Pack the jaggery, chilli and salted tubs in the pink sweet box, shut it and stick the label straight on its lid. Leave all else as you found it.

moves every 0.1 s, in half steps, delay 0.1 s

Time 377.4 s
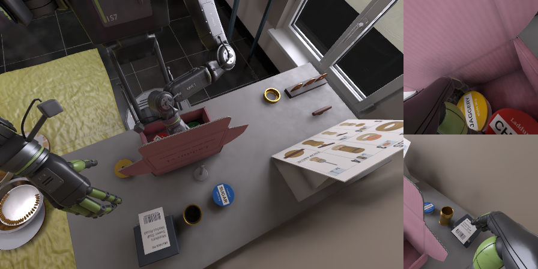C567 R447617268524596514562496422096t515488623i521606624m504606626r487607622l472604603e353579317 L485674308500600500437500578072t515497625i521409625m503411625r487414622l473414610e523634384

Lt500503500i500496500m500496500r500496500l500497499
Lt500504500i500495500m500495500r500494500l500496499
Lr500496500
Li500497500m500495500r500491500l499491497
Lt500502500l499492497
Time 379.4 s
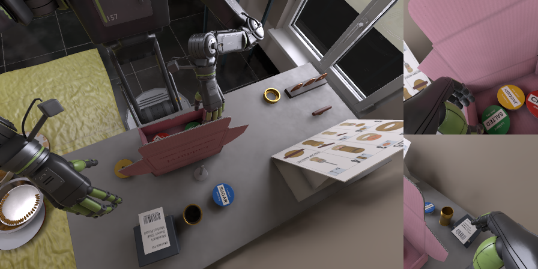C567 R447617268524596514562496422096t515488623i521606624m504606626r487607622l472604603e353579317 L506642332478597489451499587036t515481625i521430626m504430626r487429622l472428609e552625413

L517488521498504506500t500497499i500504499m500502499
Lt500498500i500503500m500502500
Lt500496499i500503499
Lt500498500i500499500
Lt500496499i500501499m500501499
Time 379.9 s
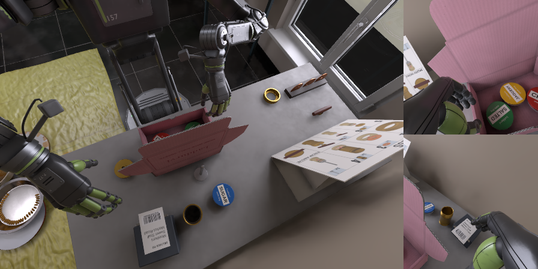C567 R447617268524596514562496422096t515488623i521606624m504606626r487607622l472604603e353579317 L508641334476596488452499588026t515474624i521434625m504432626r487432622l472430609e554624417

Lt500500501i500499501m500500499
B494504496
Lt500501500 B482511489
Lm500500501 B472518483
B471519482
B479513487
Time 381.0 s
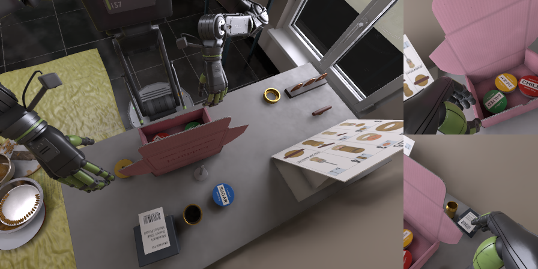C567 R441618280524596513558496418096t515488623i521606624m504606626r487607622l472604603e350579335 L505641342475596490457498590026t515474624i521433626m504433626r487432622l472430609e556624424

hold
hold
hold
hold
hold
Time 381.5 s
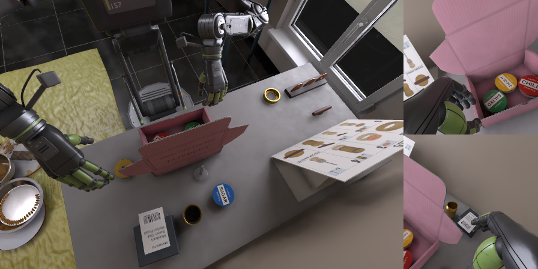C567 R441617282524596512558496419096t515488623i521606624m504606626r487607622l472604603e349579335 L506641344475596489457499590026t515474624i521433626m504433626r487432622l472430609e556624424

R532490504494504502500 L519476485498502504500
R566482510488510505500 L540452468496502508500
R598476510484514507500 L559434454493504512500
R614476509481516509500 L567428446493504514500
R619482515479518509500e610468469 L572422440493504512500
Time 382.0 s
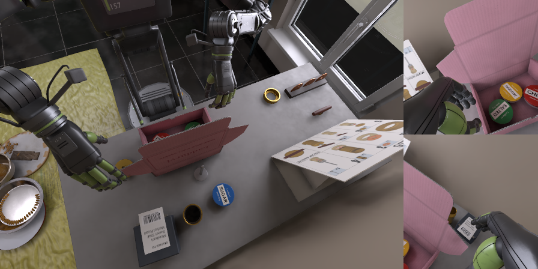C567 R456614282521598502552491415096t515488623i521606624m504606626r487607622l472604603e364575329 L514631336469594487459499591026t515474624i521433626m504433626r487432622l472430609e558618422

R619486523477518509500 L570422438493504510500
R612490531477518509500 L568426434494502508500
R606494537480516507500 L564438430494502508500
R582502531484514505500e602488502 L552470433496502506500
R555510525488510505500 L536498442496502504500
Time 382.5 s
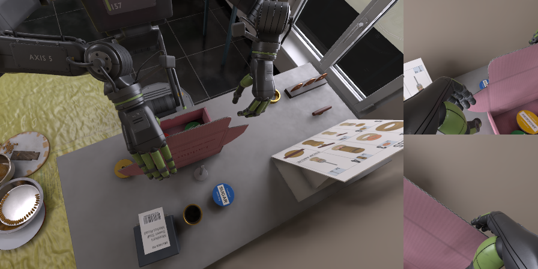C567 R487612288512597481539477411096t515488623i521606624m504606626r487607622l472604603e395569326 L533613317461591484462500593026t515474624i521433626m504433626r487432622l472430609e557609411

R521516521492506502500 L514506467498500502500
R499520520496502500500 L501502490
R487520521496500498500
R486518525490500495500
R488520527478500493500
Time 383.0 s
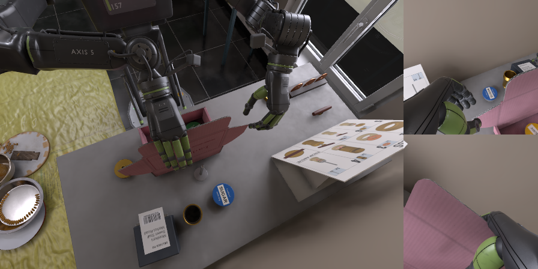C567 R490616294511596473536471411096t515488623i521606624m504606626r487607622l472604603e398571326 L536614311459590484463500593026t515474624i521433626m504433626r487432622l472430609e556609408

R486528527467500488500
R489534521459500483500l499501499e500534496
R491542513455500483500e508542497
R496548506453500483500l499502499e516554497
R498552500453500481500e524564497
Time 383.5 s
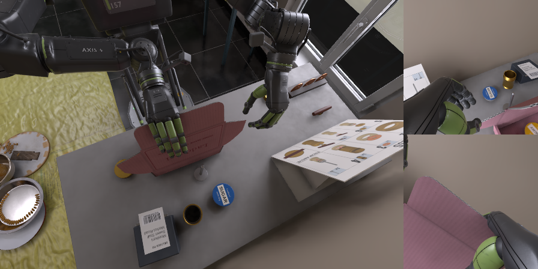C567 R488619298523578442529437428096t515488623i521606624m504606626r487607622l472602603e398578325 L536614311460590484463500593026t515474624i521433626m504433626r487432622l472430609e556609408

R500542494451500479500e530562502 Le500498500
R500538494449500479500l500502499e534560506 L496498502
R502540492449500481500e533572510
R503532488455500483500l501500500e525580514 L496494504498500500500
R498498498484500493500e498532504 L498496502
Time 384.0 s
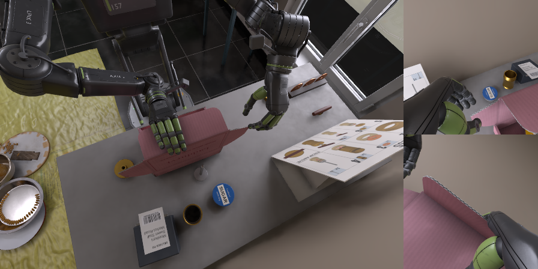C567 R490628295534540415515408463096t515488623i521606624m504606626r487607622l471606601e405596327 L536614311460590484463500593026t515474624i521433626m504433626r487432622l472430609e556609408

R491458509516502505500
R491424511537502514500l500499501
R489412509547500517500t500511501i500495501m500495499r500494500e457418489 Le498502498
R474422500551494511500t500517501i500488501m500489499r500488500e436424494
R454444491554490503500t500515501i500486501m500489500e412442499
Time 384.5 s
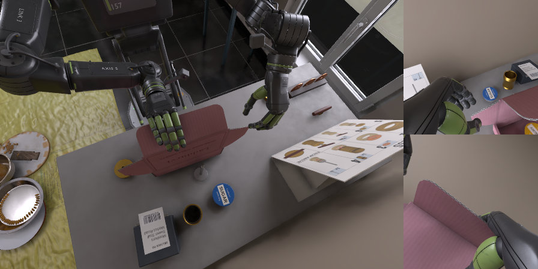C567 R488614297530561427523421443094t515494624i521602625m504603625r488603622l472605602e394581324 L537614311459590483463500593026t515474624i521433626m504433626r487432622l472430609e556609408

R425468479554490499500t500513500i500488500m500487500r500489500e385460507
R402486470552490497500t500513500i500489500m500488500r500489500e365476518 Le502496500
R396498460554490495500t500514500i500489500m500488500r500489500e364486528
R403506450557488493500t500514500i500488500m500488500r500489500e384488535
R420516441561488494500t500511500i500488500m500488500r500488500e420496529
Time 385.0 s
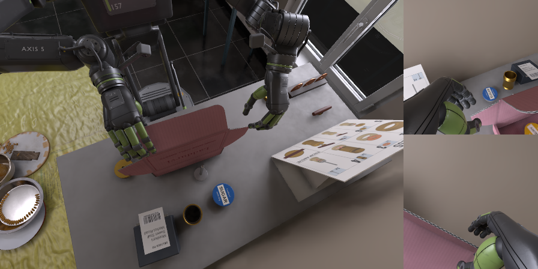C567 R467610290536588469529458414052t515516624i521582626m504583625r488585622l472605602e362574330 L536614311460590483463501593026t515474624i521433626m504433626r487432622l472430609e556609409

R436518436559488494500t500508500i500488500m500488500r500488500e459510515
R450520441553490493500t500501500i500494500m500490500r500489500e484518505
R459520451542490495500t500501500i500495500m500495500r500494500
R478510475524494497500t500501500m500497500r500496500
Ri500497500m501500500
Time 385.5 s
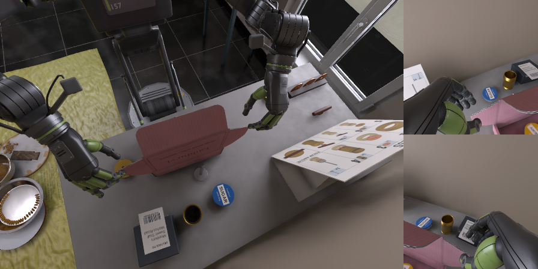C567 R452616276541590515537498407030t515524624i521569626m504569625r488569622l472605602e356577331 L536614311459590483463500593026t515474624i521433626m504433626r487432622l472430609e556609409

R500498506t500502500i500499500m500499500l500496502
Rt500503499i500497499m500498499l501487506
Rt500501500i500501500m500499500l500495503
Rt500503499i500498499m500499500l501492504
Rt501507499i500496499m500499500l500484503 L498498500
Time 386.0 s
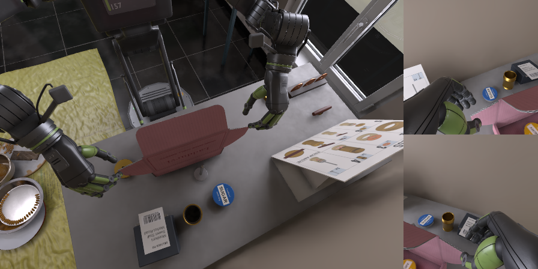C567 R452616277541590516537499407025t515527624i521566625m504567625r488568622l472597606e356577331 L536614311459590483463500593026t515474624i521433626m504433626r487432622l472430609e556609409

Rt501510497i500494498m500498499l501473503 L496498500
Rt500497501i500503501m500501500
hold
hold
R506514506t500499500i500499500r500497500l500496500
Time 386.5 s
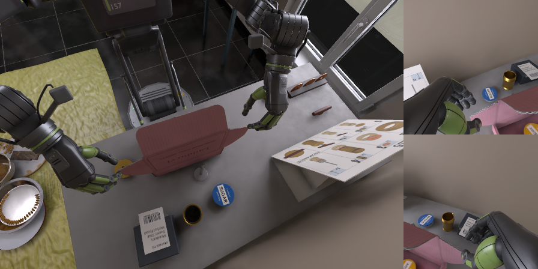C567 R452616276541590516537499407024t515528624i521567625m504567625r488568622l473570609e356577331 L536614310459590483463500593026t515474624i521433626m504433626r487432622l472430609e556609408

R513530509498502500500t500506499i500496499m500499500r500494500l500494500 L500502502t500496501i500507500m500506500r500506500l500505500
R517536511t500504500i500495500m500496500 L496522498500502500500
R515532509500502498500i500496500r500494500l500495500 L490542493498504500500t500495500i500507499m500506499r500506500l500505500
R513530509t500502500i500496500m500496500r500494500l500495500 L485548491t500494500i500507500m500506500r500506499l500505500
R512526507t500503500i500495500m500496500r500494500l500495500 L482542493t500494500i500506500m500505500r500506500l500505500
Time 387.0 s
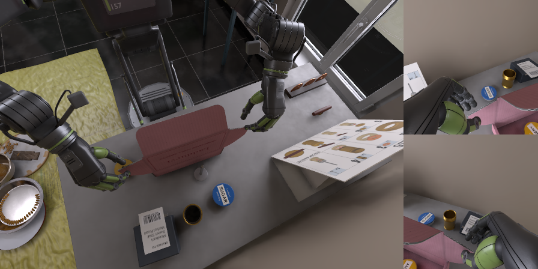C567 R456624278542590515536499407017t515531624i521562625m504564625r488560622l473563609e358580330 L535621309459590483464501593015t515470625i521440626m504439625r487438622l472436609e555613409

R508514504498500500500t500504500i500496500m500496500r500494499l500495500 L486522497t500495500i500506500m500505500r500506500l500505500
Ri500496500m500496500r500494499l500495500 L494506502t500494500i500502499m500506500r500505500l500505500
Rt500504500i500495500m500496500r500495500l500494500 Lt500494500m500505500r500506500l500505500
R498496504500504500500t500504500i500495500m500496500 L500498504500496498500t500494500m500505500l500505500
R497498512500522500500t499500500i500495500m500495500 L495500510500478498500t500496499i500502500m500501499r500506500l500507500
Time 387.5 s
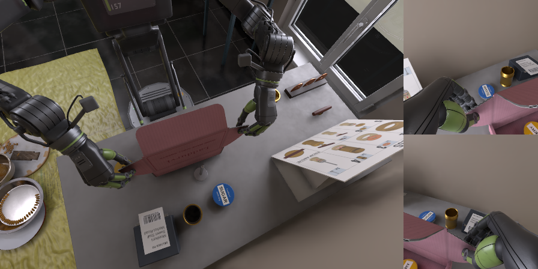C567 R457627279542590514536498407006t515535624i521555625m504558625r488552622l472555610e359581330 L533625308459590483464501593001t515462625i521445625m504446626r487447622l472444609e554614409

R497500522502542500500t500499500i500496500m500495500r500500499 L489502519500458500500t501490496i500505499m500503498r501503499
R496498528504554498500m500495500e510488497 L485502523502446502500t502484493i499509497m500504497r501504498
R500498530506558498500t501505499i500498499m500501500r500498499l500497500 L483500523504442504500t502481492r501505498l501501500
R502498528510556499500t501512497i500496498m500500499r500498499 L481500519507442508500m501505498r501505498l501501500
R506500526514556497500t502518494i499493497m500498498r501497499 L479500517509444513500r501506497
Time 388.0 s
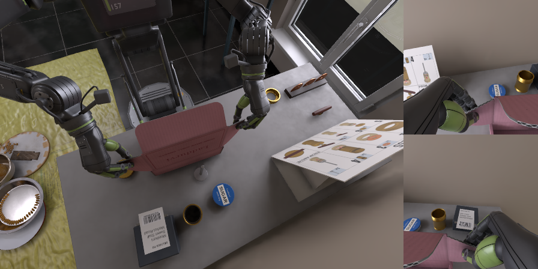C567 R456627283545589499494501400002t514535625i521550625m504553625r487555622l472552610e362579329 L530625313468589469429499571000t515461624i520449625m504447625r487447623l472450609e553618409

R510500527518554493500t503518494i499493497r501495498 L475500514509444517500i500507497
R514500527521554489500i499492497m500496498e545494487 L475500512509444519500m500505498r501505498
R516500527521554487500 L473500510509446521500r501503499
R516500525521554485500 L473500508505446522500
R518500525519552483500i499491496 L472500504503446522500
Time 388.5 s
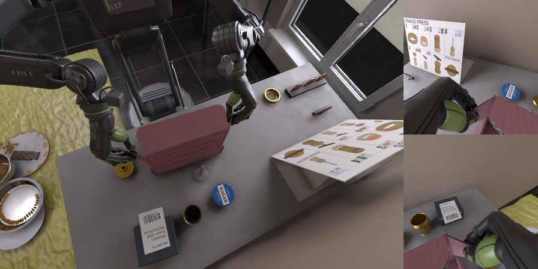C567 R458627289549587489448519417000t514538624i521550625m504553624r487554622l472550609e373579326 L525625315470587460406480527000t515461624i521448625m504448625r488449622l473451609e544620399

R521500523515554483500 L470500502501446520500e474490466
R523500521511556485500 L470500500497444518500e506452474
R525500520509554487500 L474500498495444516500e519428477
R525500518507546490500 L482500499497450510500e513430477
R521500511502538494500e550520497 L484498497498458506500e503440476
